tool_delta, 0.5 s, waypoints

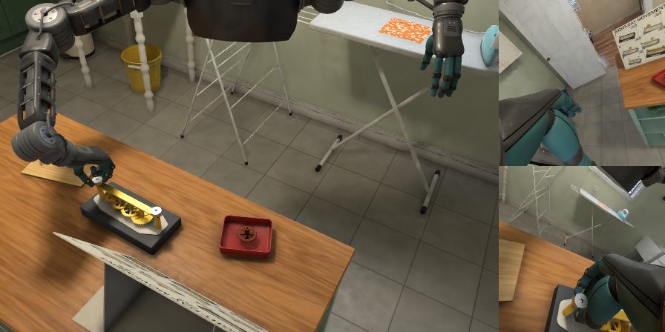R -376 804 800, 0 100 1, 75 -1 66, 18, tips 12 30 123, 25 62 125, 6 64 125, -10 41 58. L 452 529 896, 0 100 0, 3 0 100, 96, tips 15 12 123, 21 -106 124, 4 -106 125, -13 -107 122. Base. Camera 906, 2 68 73, 100 -3 0

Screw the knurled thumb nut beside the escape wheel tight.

R499499500500500500516t502493501i499510500m500507500r500499506 L500500500 B500500500
